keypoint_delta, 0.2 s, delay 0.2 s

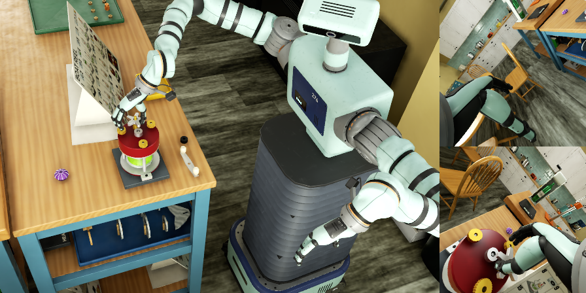R -178 1013 1028, 0 100 0, -90 0 -44, 48, tips 17 10 104, 20 70 105, 5 71 105. L 288 940 582, 0 100 0, 91 0 40, 81, tips 13 10 103, 18 -89 104, 3 -90 105. Base. Camera 1188, 6 73 68, 100 -8 0

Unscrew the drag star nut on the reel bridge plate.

R490500520506499502496499498t495494500i500500500m500500500 L500500500 B500500500
